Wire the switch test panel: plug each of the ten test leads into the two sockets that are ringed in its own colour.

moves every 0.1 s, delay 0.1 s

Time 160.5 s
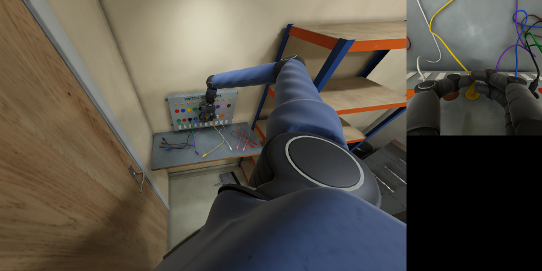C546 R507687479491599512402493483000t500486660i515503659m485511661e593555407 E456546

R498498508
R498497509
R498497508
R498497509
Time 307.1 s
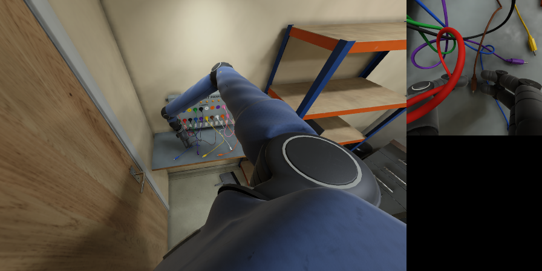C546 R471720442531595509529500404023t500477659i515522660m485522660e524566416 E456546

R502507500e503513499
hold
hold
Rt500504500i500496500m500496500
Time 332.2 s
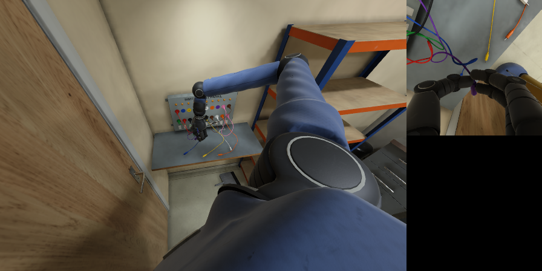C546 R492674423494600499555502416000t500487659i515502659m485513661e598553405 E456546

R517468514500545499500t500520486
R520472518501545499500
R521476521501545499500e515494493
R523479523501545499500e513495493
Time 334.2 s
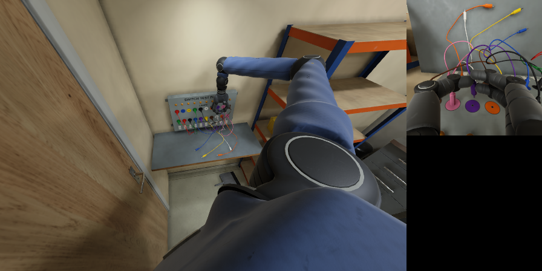C546 R533663475504600504402504483000t500487659i515502659m485513661e607552400 E456546

hold
hold
hold
hold
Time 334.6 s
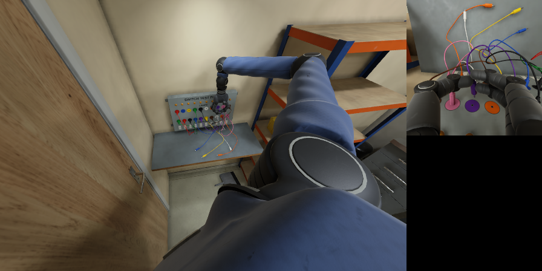C546 R533663476504600504402504483000t500486659i515502660m485513661e607551400 E456546

R500498498
hold
R499498501502503500500
R498497505503507501500
R498497508503508501500
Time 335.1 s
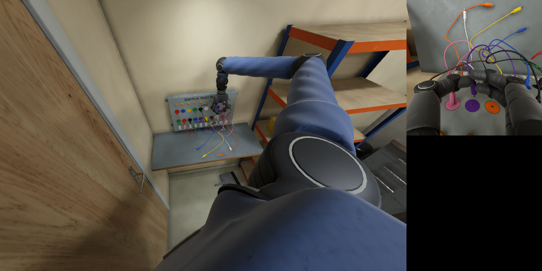C546 R533663476504600505401505484000t500486659i515502660m485513661e608551400 E456546

R498498509503506500500
R498499508502503500500
R498499505
R499500502
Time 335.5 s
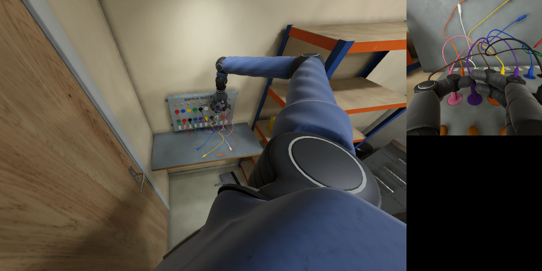C546 R532663481503600508400504493000t500486659i515502660m485513661e606551401 E456546

R499500501501500500500
R500499502
R499498502
R499498501
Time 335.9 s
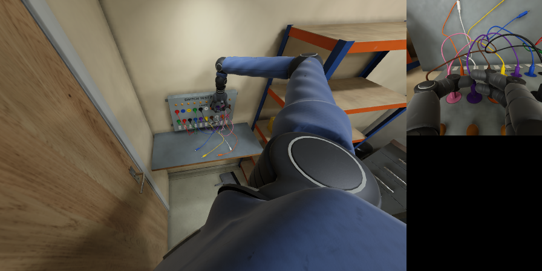C546 R531663482503600509400504493000t500486659i515502660m485513661e605552401 E456546

Rt500513492i500491494m500487493
R500498500t500515491i500490493m500485492
Rt500517489i500488492m500483491
Rt500519487i500486490m500481489
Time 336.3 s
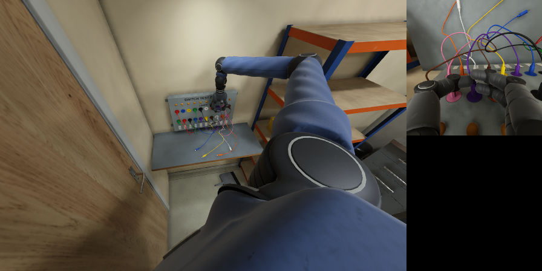C546 R531663483503600509400504493000t500486659i515502660m485513661e605552402 E456546

R499498500t500521485i500485489m500480488
R499498502
R499497504
R498497505
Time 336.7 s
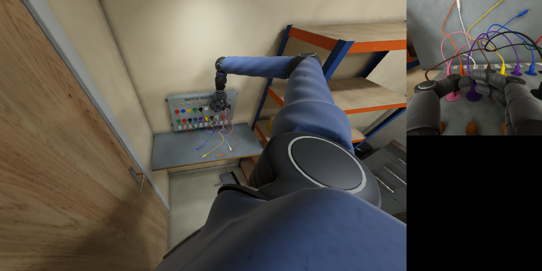C546 R531663484503600509400504493000t500487659i515502660m485513661e604552402 E456546

R498498505
R498498507
R498497507
R498497508
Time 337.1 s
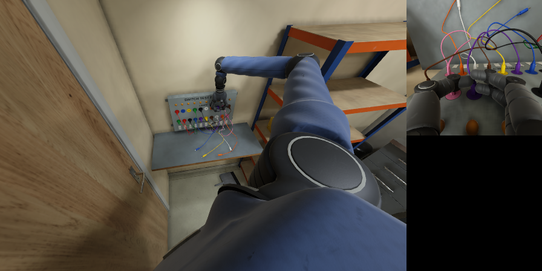C546 R531663485504600509400504493000t500487659i515502660m485513661e603552403 E456546

R498498510
R497498511
R497497512
R497496512
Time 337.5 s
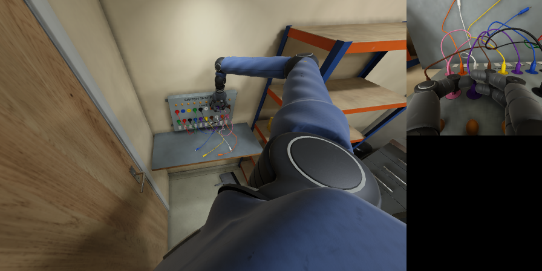C546 R531664487504599510400504493000t500487659i515502660m485513661e602552405 E456546

hold
hold
R498496508t500520486i500486490m500481488
R499497504t500511491i500496494m500489492
R499498502t500498498i500511499m500501497
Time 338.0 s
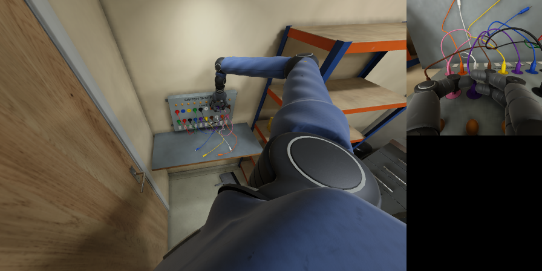C546 R531664487504599510400504493000t500487659i515502660m485513661e603552404 E456546

R499498500t500490501i500519500m500508498
R499497499t500489502i500520501m500509500
R500496496t500490502m500509501
R502489489t500496500i500506501m500506501
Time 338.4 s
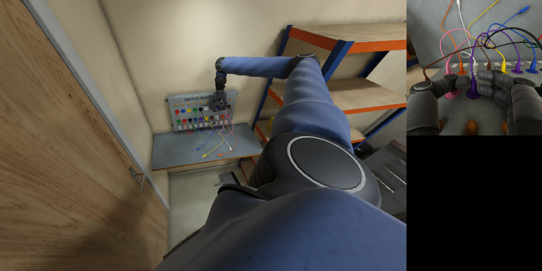C546 R531664485503599510400504493016t500479659i515517659m485519659e603552402 E456546

R502481481t500500499m500504500
R496479468i500499500m500499500
R488482456i500499500
R478490449499498500500t500501500
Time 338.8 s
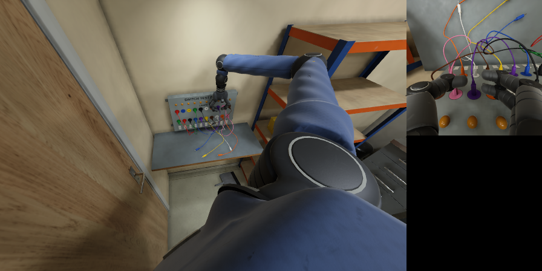C546 R530657475503599510400504493024t500476659i515522660m485524660e610551398 E456546

R471500447499493500500
R467505447499482500500
R468509447498470500500
R469516450498460501500
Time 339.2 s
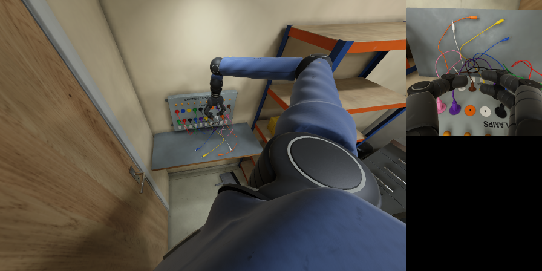C546 R519657456502599510402504480023t500477659i515522660m485522660e612551398 E456546

R470525457498455501500
R474534466497453501500
R477540475497453501500
R479544482498453501500e481502511
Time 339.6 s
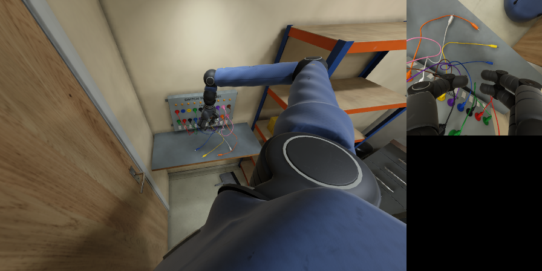C546 R507668438497600507434503425023t500477659i515522660m485522660e609555400 E456546

R480546485499454501500e478501512
R480548485499452501500e474506513
R480549484499453501500
R481552486499457500500
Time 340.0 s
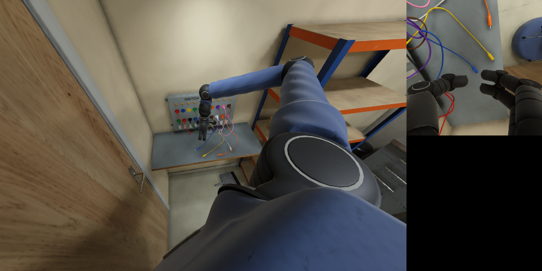C546 R498687431494600501497501400023t500477659i515522660m485522660e599556404 E456546

R484553489500463500500
R490548497500473501500
R497539505500484501500e478516506
R501524512500493501500e485509504
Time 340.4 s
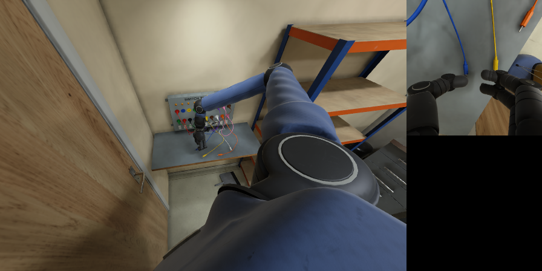C546 R492711427496600496551499414023t500477659i515522660m485522660e585565410 E456546

R502511515501498501500
R501502511
R500499504
R500498500
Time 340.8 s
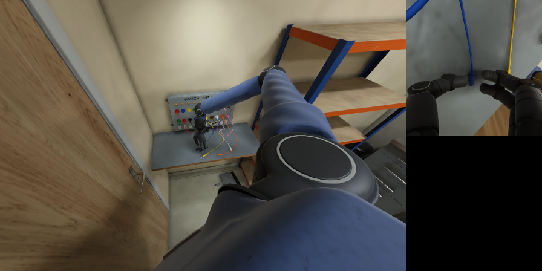C546 R492718433495600496556500417023t500477659i515522660m485522660e581567411 E456546

hold
hold
R499508499500501500500
R499517499500502500500
R500517499
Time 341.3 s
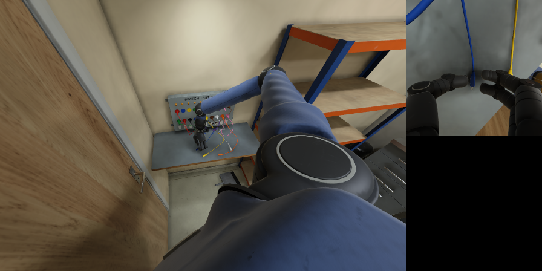C546 R492721433495600496556500417023t500477659i515522660m485522660e579569411 E456546

R500512499t500503500i500496500m500496500
R500506499t500504500i500495500m500495500
R500502499t500504500m500495500
Rt500503500i500496501m500495500
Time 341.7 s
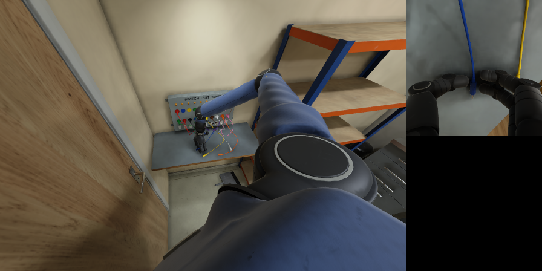C546 R492726433495600496555500416018t500479658i515519659m485520660e578571411 E456546

Rt500503500i500496501m500495500
Rm500495500
Rt500503500i500496501m500495500
Rt500498501m500500499
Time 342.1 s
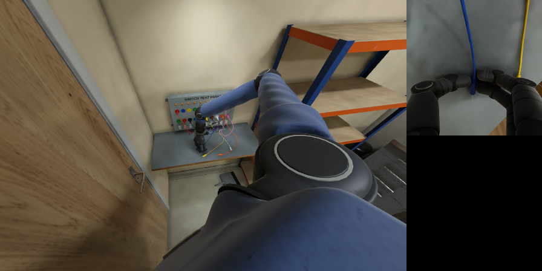C546 R492726434495600497555500416009t500482658i515514659m485514660e578571411 E456546

Ri500497502m500501500
Ri500496501
hold
Ri500496501
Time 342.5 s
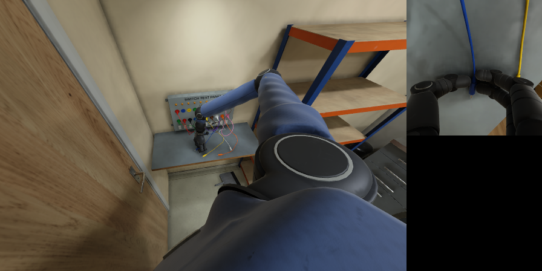C546 R492726434495600497555500416008t500482658i515511659m485514660e578571411 E456546

Ri500496501
hold
Ri500496501
Ri500496501
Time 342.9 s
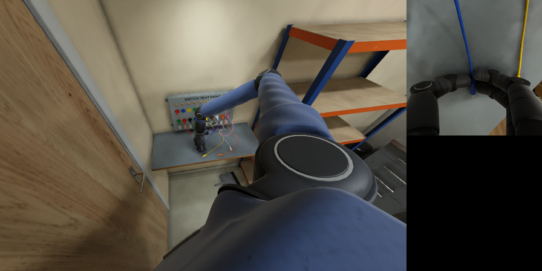C546 R492726434495600497555500416007t500481658i515507659m485514660e578571411 E456546

Rt500504499i500499500m500497499
Rt500512494i500494496m500490495
Rt500519489i500488492m500484491
Rt500520488i500486491m500483490
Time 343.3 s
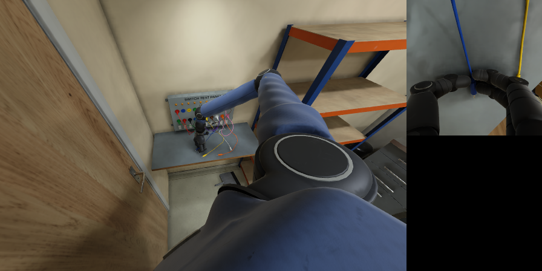C546 R492726434495600497555500416004t500483658i515505659m485514660e577571411 E456546

hold
Rm500482491
hold
R500496498
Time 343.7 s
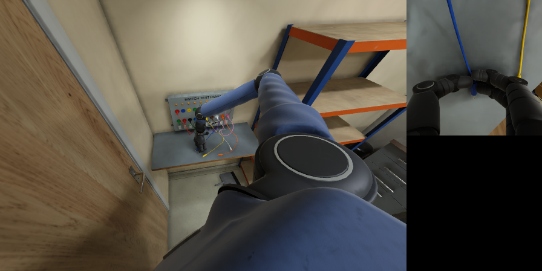C546 R492726434495600496555500416000t500486656i515503658m485514660e578571411 E456546

R500489498
R500478498500501500500t500516491i500488494m500483491
R500463497500504499500t500513493i500491495m500486492
R498450495500510499500t500514492i500490494m500485492e514479498
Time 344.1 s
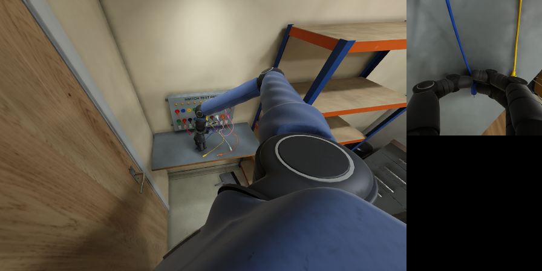C546 R492717433495600497553500415000t500486658i515503659m485513660e582567410 E456546

R496442492499523499500t500517490i500488493m500484491e516478497
R494440491499534499500t500518488i500486491m500482490
R491443493498540498500t500519488
R490447496497542498500t500519487m500481489
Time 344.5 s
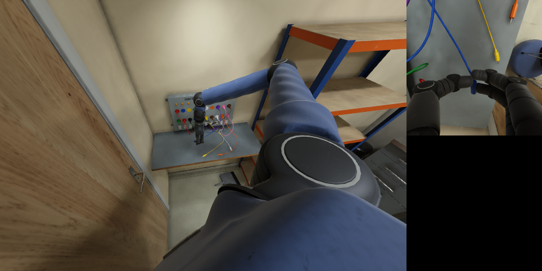C546 R489692431494600498510499401000t500486658i515503659m485513660e589559409 E456546

R486449500497545499500i500486491e499488501
R485452504498545499500e494487503
R482452508498545499500
R480453511498545500500
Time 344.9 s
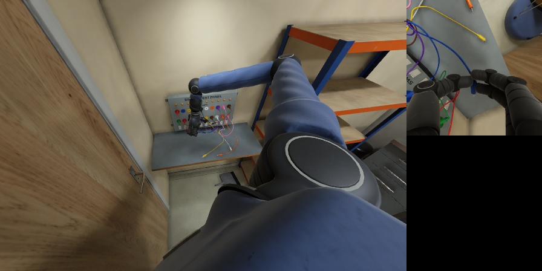C546 R484674432494600499452496412000t500486658i515502659m485513661e589555409 E456546

R477456518498545500500
R472459527498545500500e474489510
R468474535498539500500
R468490542499531500500
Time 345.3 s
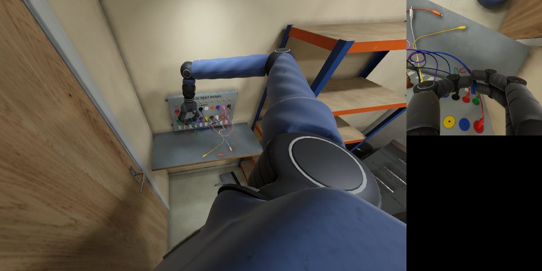C546 R472656442492600501408493461000t500486658i515502659m485513661e582550411 E456546

R475505541500518500500
R484512535
R492514525
R497512516e483479503
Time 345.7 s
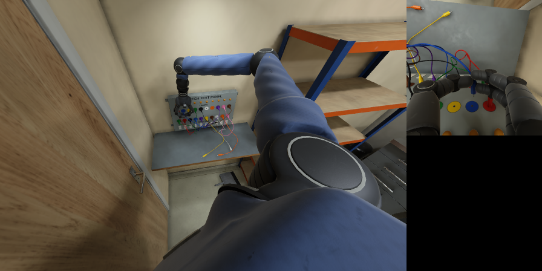C546 R463659459493600501402493483000t500486658i515502659m485513661e568551415 E456546

R500507508
R500501504
Rt500519488m500481490
R500500499501500500500t500516491i500489494m500484492
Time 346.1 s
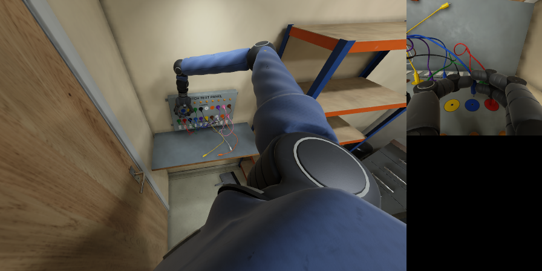C546 R462662463493600502402493482000t500486658i515502659m485513661e563545416 E456546

Rt500514491i500490494m500485492
Rm500485492
Rt500515491
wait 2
R500497501503502500500
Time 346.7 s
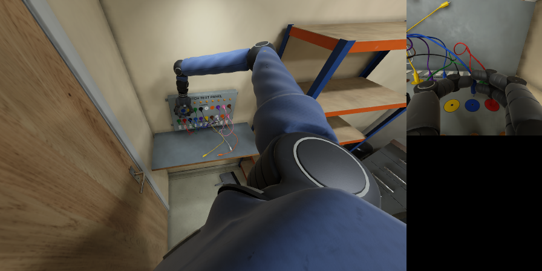C546 R462662463493600502402493482000t500486659i515503659m485513661e563545416 E456546

R499497505505504501500
R498496508505504501500
R498497508504503501500
R498499506
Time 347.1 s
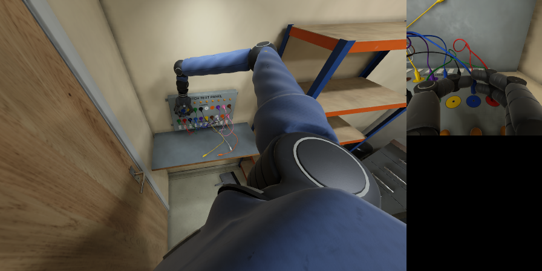C546 R462662466492599508401493486000t500486659i515503659m485513661e564546416 E456546

R499500504
R499500503
R500500502
R500499502
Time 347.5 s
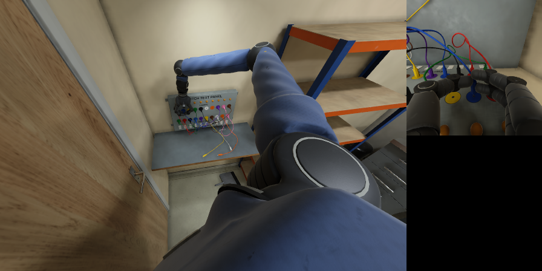C546 R461662469492599510401493487000t500486659i515503659m485513661e563546416 E456546

R499497502
Rt500517489i500488492m500483490
Rt500518487i500486491m500481489
R500498500t500520486i500485490m500480488
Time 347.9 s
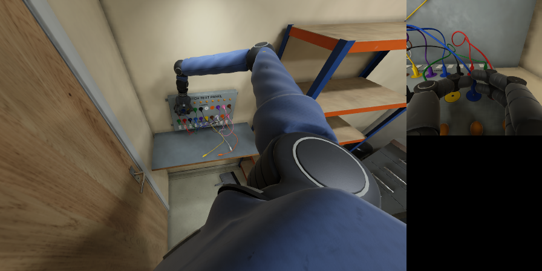C546 R461662470492599510401493487000t500486659i515503659m485513661e563546416 E456546

hold
Ri500485490
R499498502
R499498504
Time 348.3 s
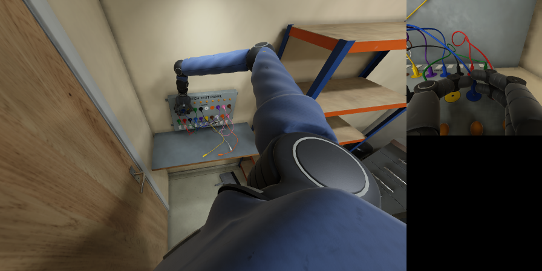C546 R461662470492599510401493487000t500486659i515502659m485513661e563546416 E456546

R499498504
R499497505
R499497507
R498498508
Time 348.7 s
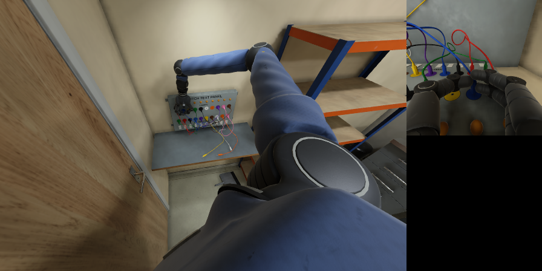C546 R461662471492599510401493487000t500486659i515502659m485513661e562546417 E456546

R498498510
R498498511
R498498511
R498497511
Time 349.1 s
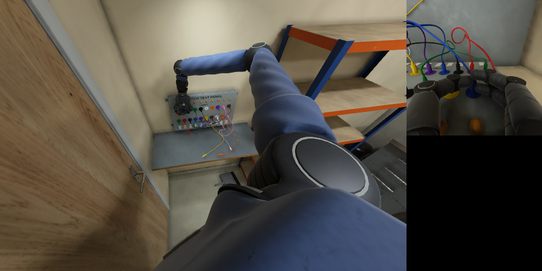C546 R460663473492599510401493487000t500486659i515502659m485513661e560547417 E456546

R499496511
R498495511
hold
hold
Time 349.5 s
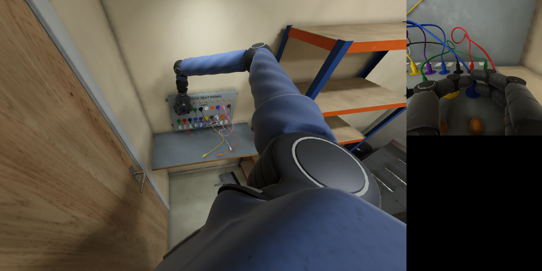C546 R460663474492599510401493487000t500486659i515502659m485512661e560547418 E456546

R499496507t500519487i500487491m500482489
R500497504t500509493i500499496m500492493
R500497502t500496500i500513500m500504498
R500497500t500490502i500518501m500509499
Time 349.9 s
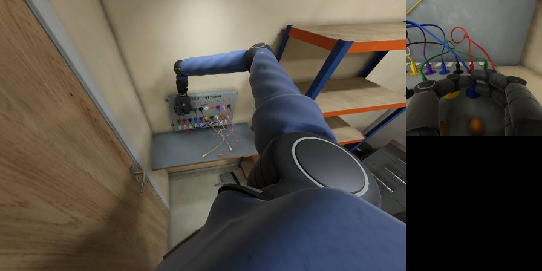C546 R460663473492599510401493487000t500486658i515503659m485513661e561547417 E456546

R500497498t500489502i500518501m500510500
R500496495t500492500i500513501m500510500
R501489489t500498499i500505500m500507500
R504483481m500503500e506493498
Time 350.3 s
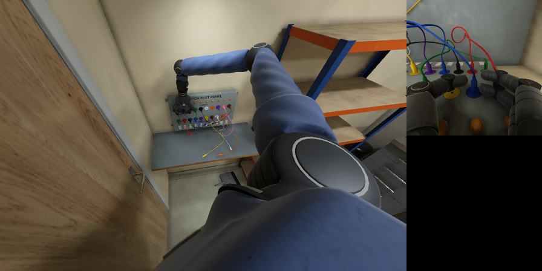C546 R461661471491599510401493487025t500476659i515523660m485524660e563546415 E456546

R510480470i500499500m500499500e517492497
R518482460m500497500e528495494
R526491454500496500500
R532503450499490499500
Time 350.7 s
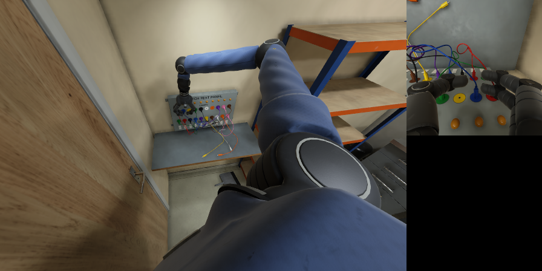C546 R467655458491599511401493487024t500476659i515522660m485523660e572543414 E456546

R533507451499478499500
R533513453498465498500
R531522459498458498500e532508488
R526528467499456498500e524508491
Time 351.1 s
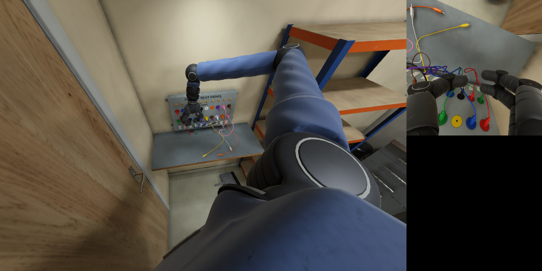C546 R480660438490599506414495450023t500477659i515522660m485522660e589546409 E456546

R523533474500455498500e517509494
R521536480500455499500e511509495
R519538483500455499500e506509498
R519538485501455499500e502510499
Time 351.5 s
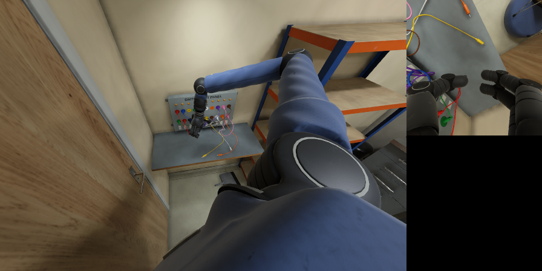C546 R492678427491600499473497404023t500477659i515522660m485522660e597550406 E456546

R519539485501455499500e503510498
R520541484501456500500e502510499
R521544483502458500500
R520545483502462500500
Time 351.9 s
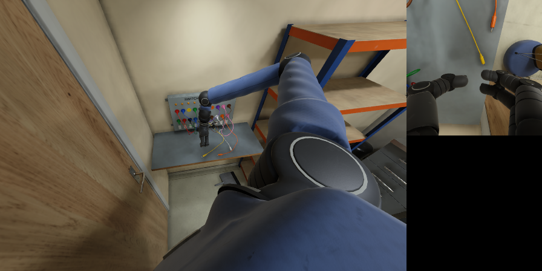C546 R500694422494600496531498405023t500477659i515522660m485522660e597552406 E456546

R516543486501472500500
R511537491501483501500
R506528494501492501500
R503520497e496515500
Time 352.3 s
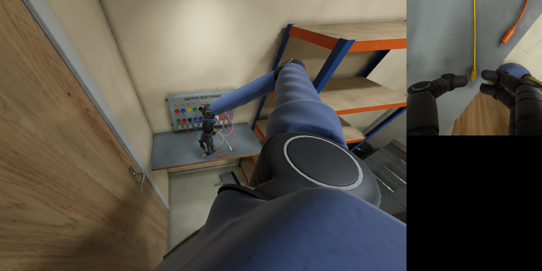C546 R506714417496600496564499423023t500477659i515522660m485522660e594560406 E456546

R500510499e499512499
R501504498500500500500
hold
hold
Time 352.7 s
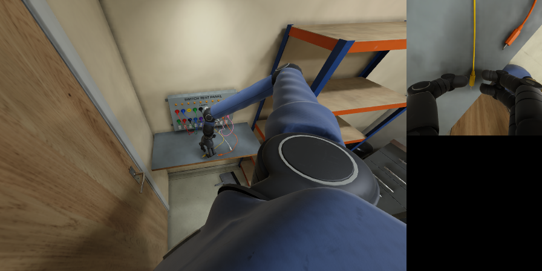C546 R506718417496600496564499424023t500477659i515522660m485522660e594563406 E456546

hold
R501508500500504500500
R502517500500507500500
R501518499
R501513499t500504500i500496500m500496500
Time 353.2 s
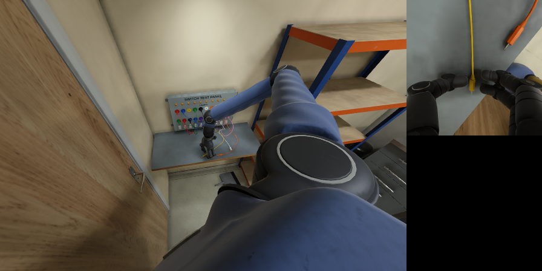C546 R507723417495600496560499420023t500477659i515522660m485522660e593565407 E456546

R500506499i500495500m500495500
R500501499t500504500
Rt500503500i500496501m500495500
Rt500503500i500496501m500495500
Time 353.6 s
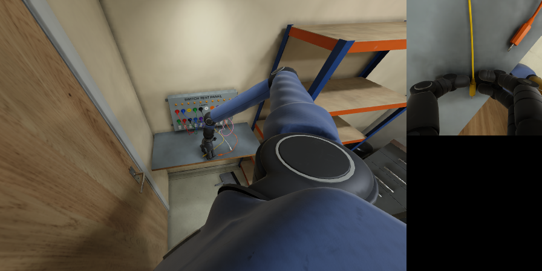C546 R507726418495600496560500420014t500481658i515517659m485518660e591567407 E456546

Rt500503500i500496501
Rt500503500i500496501m500495500
Rt500503500i500496501m500495500
Rt500498500i500496501m500501500
